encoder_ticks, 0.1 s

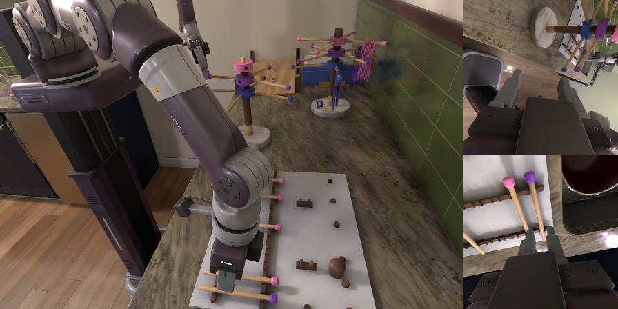R joints 34 75 12 52 -11 49 -22, 447 -493 71, -19 -5 -98, -6 -100 7, 23. L joints 63 27 42 114 58 48 -106, 257 265 204, 37 -67 -64, 12 -66 75, 66. Torso joints 941. Base. Camera 537 -739 508, -18 80 -57, 98 14 -11
2438,2896,2190,2634,1918,2610,1793,23,2770,2355,2525,3350,2713,2594,836,66,941,0,0,2048

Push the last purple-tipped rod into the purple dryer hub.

2443,2951,2176,2592,1924,2613,1784,23,2769,2355,2525,3350,2714,2594,837,66,941,0,0,2048
